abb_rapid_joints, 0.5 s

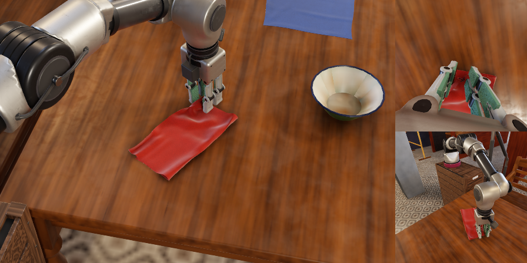R joints -69 72 40 0 62 10, 621 643 789, 4 9 -100, 85 -53 -1, 28. Camera 797 -333 1789, -13 65 -75, 98 20 1
MoveAbsJ [-68.5,72.4,39.6,-0.5,62.4,10.5], vmax, fine, tool0;
g_MoveTo 28.3;

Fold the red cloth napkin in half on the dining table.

MoveAbsJ [-69.7,72.2,39.9,0.0,61.7,11.6], vmax, fine, tool0;
g_MoveTo 28.2;
